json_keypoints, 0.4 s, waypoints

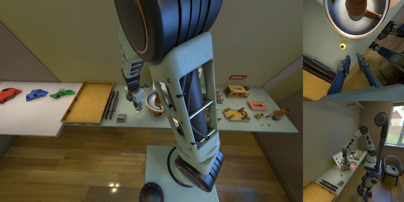R 350 248 914, 1 -1 -100, -62 -78 0, 26. Base. Camera -8 138 1493, 58 3 -81, 5 -100 0
{"arm": {"points": [349.1, 248.5, 1034.1, 364.7, 265.6, 914.1, 336.0, 229.5, 914.1]}, "base": [0.0, 0.0, 0.000]}

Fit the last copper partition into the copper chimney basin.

{"arm": {"points": [333.9, 324.1, 1003.4, 355.1, 333.7, 883.4, 313.6, 313.9, 883.3]}, "base": [0.0, -0.2, 0.000]}
